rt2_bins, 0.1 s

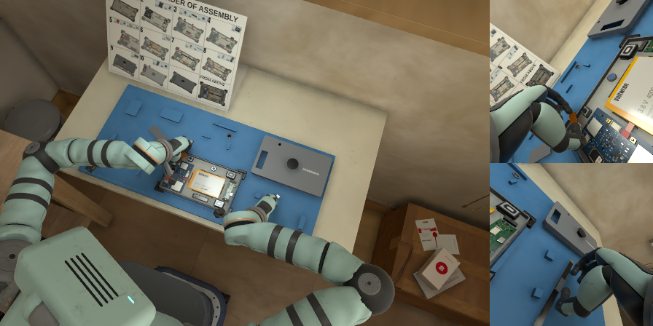R 445 -203 31, 2 -9 -100, 94 -33 5, 14, tips 14 21 91, 15 59 92, 6 36 62. L 514 77 31, 0 -1 -100, -98 21 0, 9, tips 14 -23 90, 15 -54 90, 5 -37 53. Base. Camera 197 -206 996, 35 10 -93, 36 -93 3

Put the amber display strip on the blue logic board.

0 128 128 128 128 128 128 210 128 128 128 128 128 128 128 128 128 127 130 127 128 128 142 241 129 127 128 129 130 128 128 127 127 128 128 128
